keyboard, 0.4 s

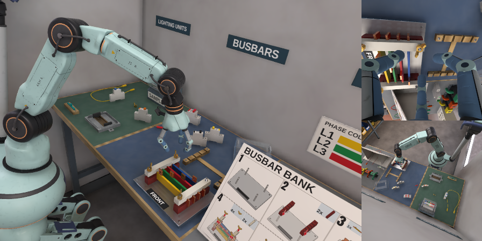R 42 524 729, 17 98 4, 94 -18 30, 55, tips 0 -43 147, 27 16 147, -28 16 147. Base. Camera 654, 5 50 87, 100 -9 0

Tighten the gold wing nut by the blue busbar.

> a3 f3 w16 q6 j1 x25 thumb 0 12 0 index -5 -3 -1 middle 6 -3 -1
